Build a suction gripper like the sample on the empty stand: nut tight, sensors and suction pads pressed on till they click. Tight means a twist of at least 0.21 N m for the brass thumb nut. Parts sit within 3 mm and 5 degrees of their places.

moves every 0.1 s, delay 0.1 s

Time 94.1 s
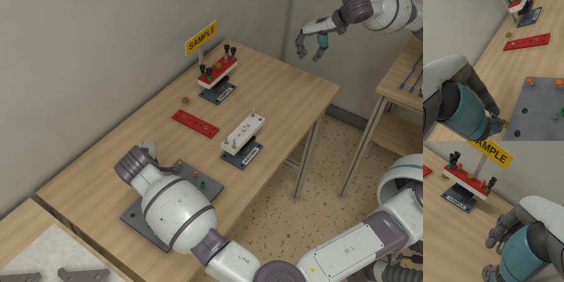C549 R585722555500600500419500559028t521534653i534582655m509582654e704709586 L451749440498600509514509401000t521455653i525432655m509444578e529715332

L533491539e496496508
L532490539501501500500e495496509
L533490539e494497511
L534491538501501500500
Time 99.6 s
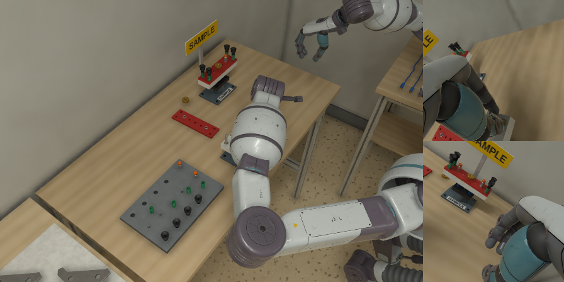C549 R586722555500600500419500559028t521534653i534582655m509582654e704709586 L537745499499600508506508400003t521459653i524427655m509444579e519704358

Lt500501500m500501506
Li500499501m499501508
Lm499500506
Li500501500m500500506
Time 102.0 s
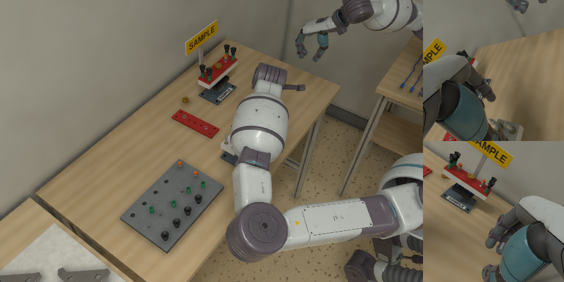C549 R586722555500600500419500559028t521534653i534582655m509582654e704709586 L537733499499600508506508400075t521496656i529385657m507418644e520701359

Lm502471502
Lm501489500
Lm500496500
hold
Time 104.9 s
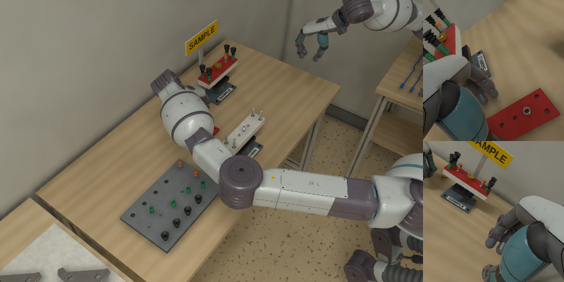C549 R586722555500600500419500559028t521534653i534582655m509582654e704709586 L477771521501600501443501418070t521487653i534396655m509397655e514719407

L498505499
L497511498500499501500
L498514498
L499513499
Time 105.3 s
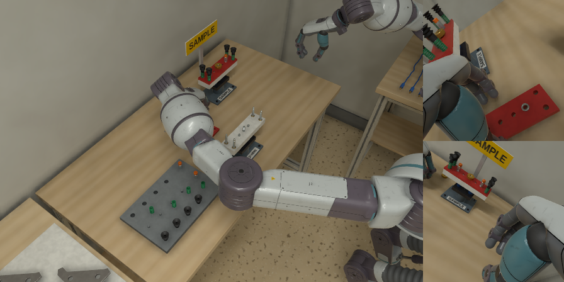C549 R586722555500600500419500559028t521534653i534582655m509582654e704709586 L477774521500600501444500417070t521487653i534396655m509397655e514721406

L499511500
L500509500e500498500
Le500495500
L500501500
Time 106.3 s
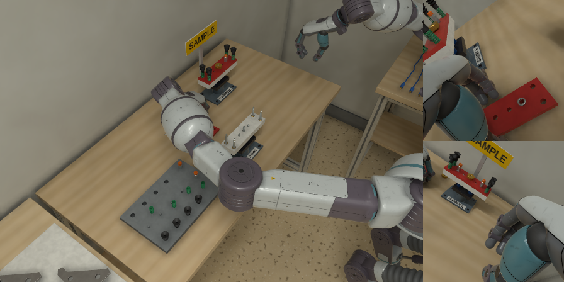C549 R586722555500600500419500559028t521534653i534582655m509582654e704709586 L476778521500600501444500417064t521485653i534400655m509400654e514721406

Lt500496500i500505500m500505500
Lt500496500i500505500m500505500
Lt500496500i500505500m500505500
Lt500496500i500505500m500501500
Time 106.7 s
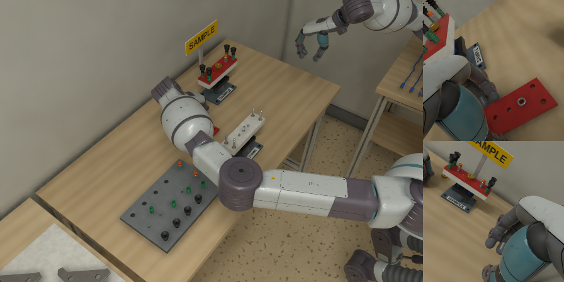C549 R586722555500600500419500559028t521534653i534582655m509582654e704709586 L477778521500600501444500417056t521482653i534405655m509406654e514720407

Lt500495500i500505500m500499500
Lt500495500i500501500
Li499503499m500503499
Lt501484497i499509498m500509498
Lt502472494i498515497m500514496
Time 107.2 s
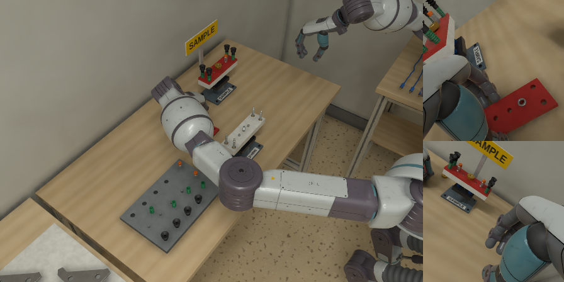C549 R586722555500600500419500559028t521534653i534582655m509582654e704709586 L476778521500600500444500417051t521479653i534408654m509407654e514720407

Lt503469492i499516497m499514496
Lt503471493i499516497
Lt502477495i499513498m499510498
hold
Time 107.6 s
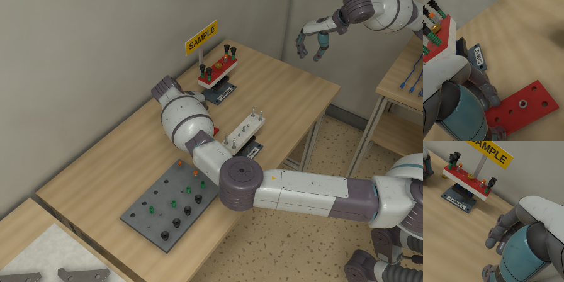C549 R586722555500600500419500559028t521534653i534582655m509582654e704709586 L477776521500600501444501417035t521470652i533416653m508412653e514720407

Lt502481496m500510498
hold
L499505500t502479495i499509498m500510497
L500500500t502478494
L500493500
L500479500t503476493i499510497m500512496
L500465500
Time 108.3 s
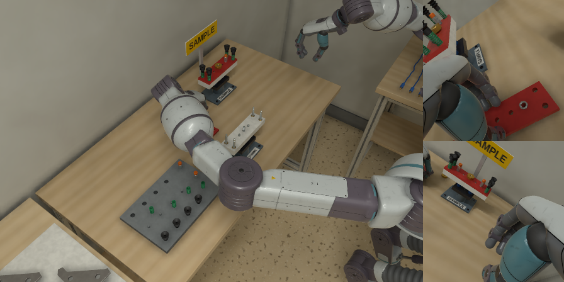C549 R585722555500600500419500559028t521534653i534582655m509582654e704709586 L476775521500600501444500417035t520469652i533416654m509412654e514718406

L501453499
L502448499
L504448497500496500500
L508453493500492500500
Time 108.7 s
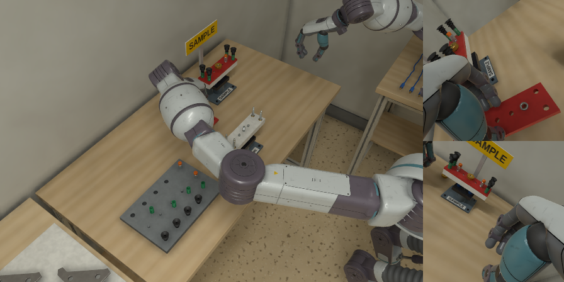C549 R586722555500600500419500559028t521534653i534582655m509582654e704709586 L477755520500600501444501417035t520469652i533417654m510412654e514709406

L512466488500487500500e499484471
L516479485500484500500e499491463
L518488485500482500500
L518488485500482500500
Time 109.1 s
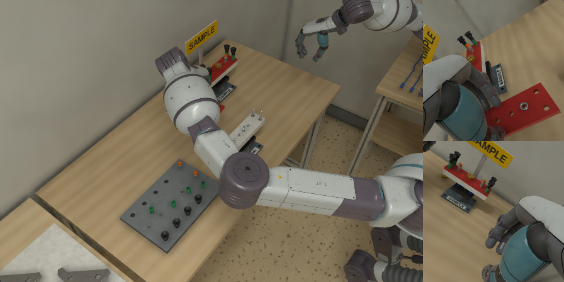C549 R586722555500600499419500559028t521534653i534582655m509582654e704709586 L483742516499600501463500407035t520469652i533417654m510412654e514703391

L519490485500482499500
L519489486501482499500
L519490485501483500500
L518490485500483500500
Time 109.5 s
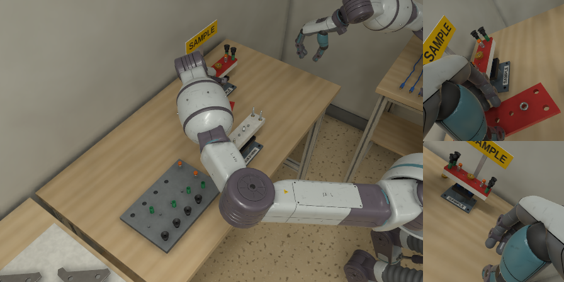C549 R586722555500600499419500559028t521534653i534582655m509582654e704709586 L491738510500600501489501401035t520469652i533417654m510412654e516698376

L518490485500482500500
L518490485500482500500e506494476
L518490485500482500500
L518489485500482500500
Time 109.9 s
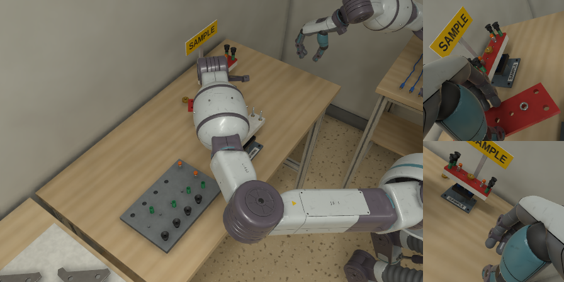C549 R586722555500600499419500559028t521534653i534582655m509582654e704709586 L499735503500600501516501401035t520469652i533417654m510412654e519695366

L518488485500482500500
L519490486500482500500
L518490486500482500500
L518490485500482500500e504495492
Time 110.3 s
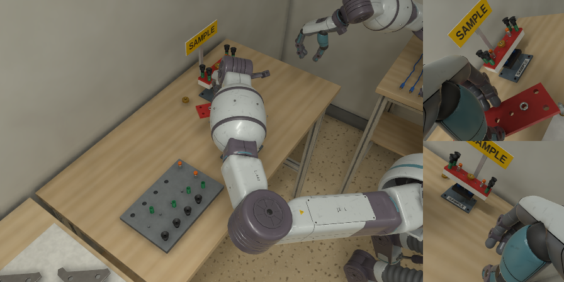C549 R586722555500600499419500559028t521534653i534582655m509582654e704709586 L507730497500600501542501409035t520469652i533417654m510412654e522691359

L518489485499483500500
L519490486499483500500
L519490486500482500500
L518492486500482500500
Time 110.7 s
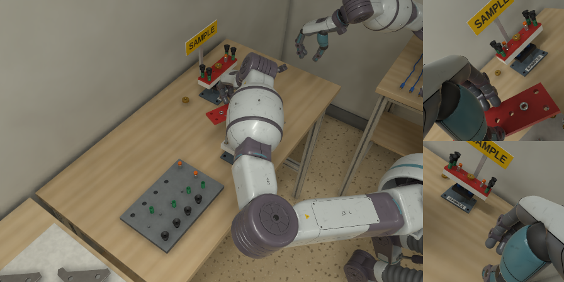C549 R585722555500600499419500559028t521534653i534582655m509582654e704709586 L515726491500600501564501423035t520469652i533417654m510412654e524688356

L516502487499484500500
L514514489499487499500
L508520494499493499500
L502520498e497509501
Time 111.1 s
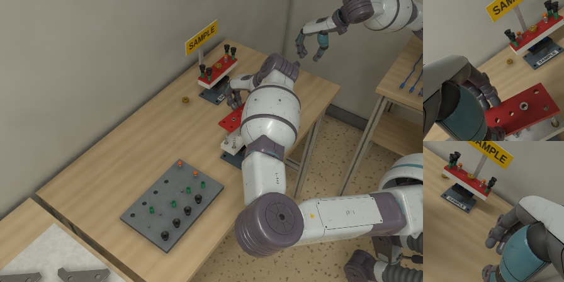C549 R586722555500600500419500559028t521534653i534582655m509582654e704709586 L522729485501600501579500439035t520469652i533417654m510412654e524687355

L500513500499500500500e497507502
L500505500
hold
hold
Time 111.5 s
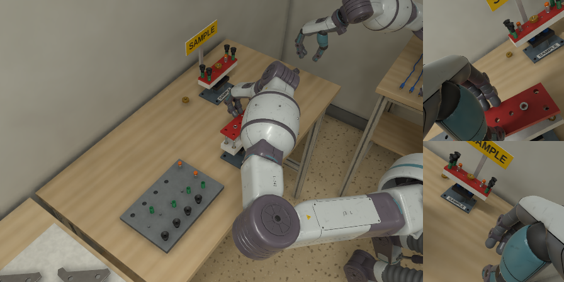C549 R585722555500600500419500559028t521534653i534582655m509582654e704709586 L522734485501600501580500440035t520469652i533417654m510412654e524689356

hold
hold
hold
L500499500501498500500
L499500500501496500500
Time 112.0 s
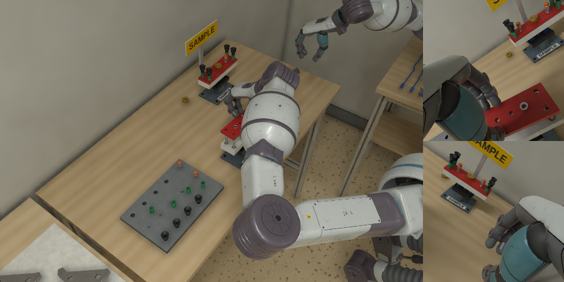C549 R585722555500600500419500559028t521534653i534582655m509582654e704709586 L522734485501600501580500440035t520469652i533417654m510412654e524689356

L499500500501496500500
L499501500501497500500
L500502500
L500504500500499500500
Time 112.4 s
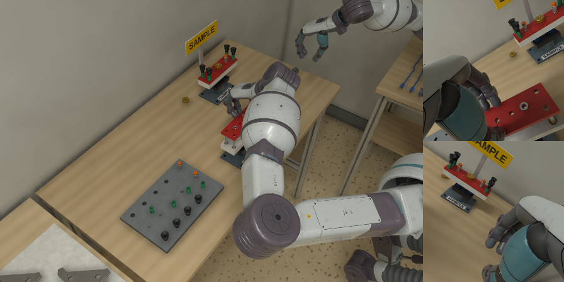C549 R585722555500600500419500559028t521534653i534582655m509582654e704709586 L522735485501600502583501444035t520469652i533417654m510412654e523689356

L500505500
L500505500
L500504500
L500504499
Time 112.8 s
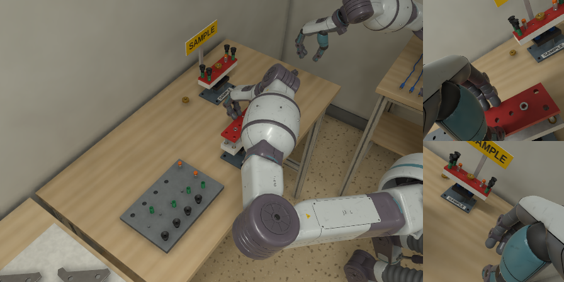C549 R585722555500600500419500559028t521534653i534582655m509582654e704709586 L521737486501600502583501445035t520469652i533417654m510412654e523689356

L500505499
L501505500
L501505500
L500505500
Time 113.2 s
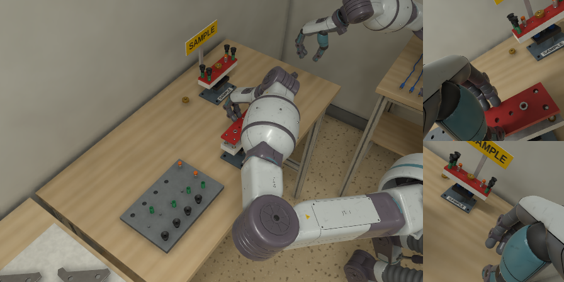C549 R586722555500600500419500559028t521534653i534582655m509582654e704709586 L522739485501600502583501444035t520469652i533417654m510412654e523690356

L500505500
L500504500
L500504500
L500504500
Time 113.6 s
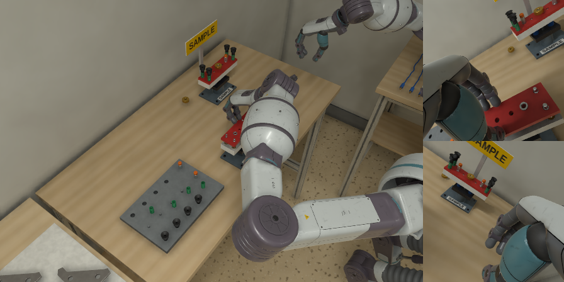C549 R585722555500600500419500559028t521534653i534582655m509582654e704709586 L522742485501600502583501444035t520469652i533417654m510412654e523690356

L500504500
L500504500
L500505500
L500505500
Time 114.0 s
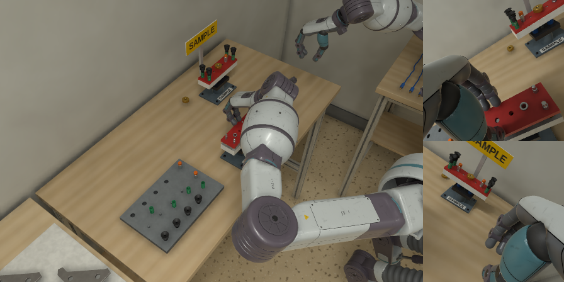C549 R586722555500600500419500559028t521534653i534582655m509582654e704709586 L522744485501600502583501444035t520469652i533417654m510412654e523691356

L500505500
L500505500
L500505500
L499504500
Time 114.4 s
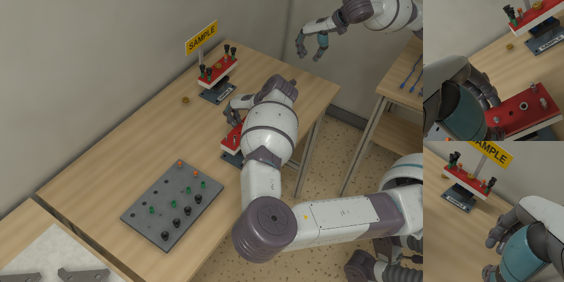C549 R586722555500600500419500559028t521534653i534582655m509582654e704709586 L522746485501600502583500445035t520469652i533417653m510412654e523692356

L499502500
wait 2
L500501500t503480495i499507498m499510497
Lt502494498i500496500m499500499
Lt501512501i501484501m499489501
Lt501518501i501481501m500485501
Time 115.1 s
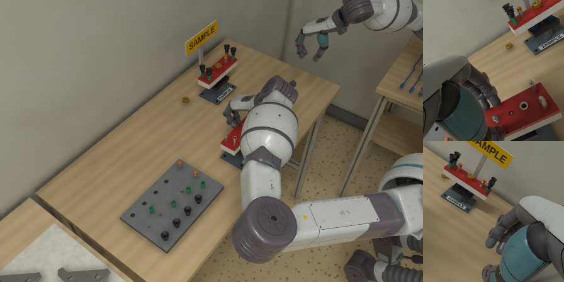C549 R586722555500600500419500559028t521534653i534582655m509582654e704709586 L522747485501600502583501445039t521470652i533411654m509410654e523692356

Lt501521501m500486501
Lt501514500i500494500m500494500
Lt500504500
Lt500499500
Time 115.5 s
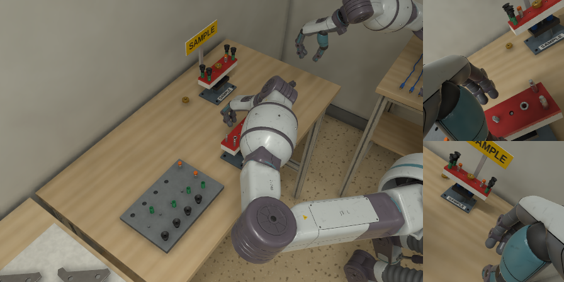C549 R586722555500600500419500559028t521534653i534582655m509582654e704709586 L522747485501600502583501444073t522490653i534397654m509397655e522692356

Lt500497500
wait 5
L500495500
L500487500e500500500
L500481500e501497500
